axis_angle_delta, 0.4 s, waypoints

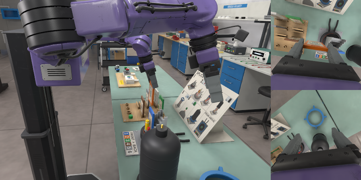R 532 -416 395, 32 -12 -94, -35 -94 0, 94. L 461 11 264, 32 3 -95, 4 -100 -1, 71. Base. Camera 250 -860 583, 13 92 -38, 99 -13 2

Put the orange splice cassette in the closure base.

right position: 0.0 0.0 0.0; rotation: 0.87 -0.28 0.40 0.1
left position: -0.4 -11.7 -1.5; rotation: -0.79 -0.52 -0.33 0.6; gripper: 6.1
base: 0.0 0.0 0.0
